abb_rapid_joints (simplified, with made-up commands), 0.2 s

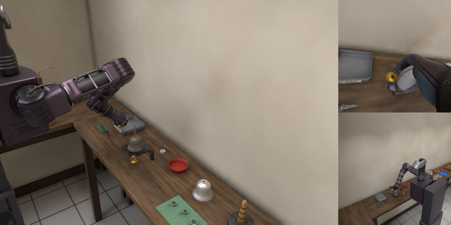R joints 102 4 -133 112 -131 74 -10, 478 21 112, 22 26 -94, 77 -64 0, 16, tips 13 19 104, 13 58 105, 6 38 53, -8 35 47, -18 34 43. Torso joints 698. Base. Camera -146 -967 768, 62 64 -46, 72 -69 1
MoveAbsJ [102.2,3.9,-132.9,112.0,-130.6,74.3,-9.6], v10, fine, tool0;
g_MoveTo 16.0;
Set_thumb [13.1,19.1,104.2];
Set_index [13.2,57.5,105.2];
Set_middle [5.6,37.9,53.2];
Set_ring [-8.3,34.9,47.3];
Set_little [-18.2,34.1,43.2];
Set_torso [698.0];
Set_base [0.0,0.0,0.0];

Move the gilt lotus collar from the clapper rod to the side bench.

MoveAbsJ [97.1,-0.6,-133.4,107.1,-133.2,74.0,-9.4], v300, fine, tool0;
g_MoveTo 1.0;
Set_thumb [15.0,34.1,101.1];
Set_index [15.0,42.4,101.1];
Set_middle [5.7,38.0,53.1];
Set_ring [-9.1,35.7,46.5];
Set_little [-18.1,34.8,43.3];
Set_torso [691.2];
